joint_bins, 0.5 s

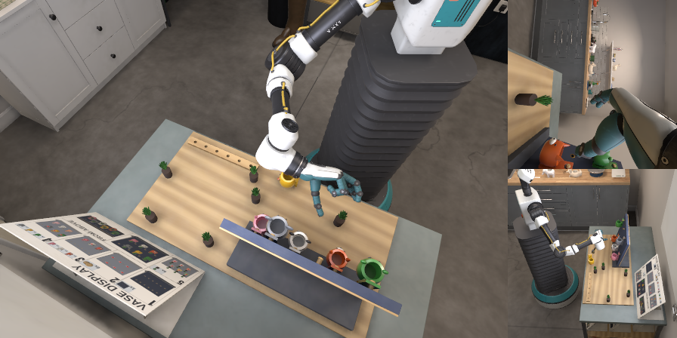R joints 11 47 91 115 -70 -127, 498 -293 194, 74 41 -54, -32 91 25, 86, tips 15 -3 125, 24 97 126, 6 98 125, -10 40 66, -22 39 60. Torso joints 443. Base. Camera 813 -504 914, -50 -2 -86, -2 100 -1

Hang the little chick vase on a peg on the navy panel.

128 128 128 127 128 128 228 128 128 128 128 128 128 128 128 128 128 128 128 128 128 128 128 95 56 144
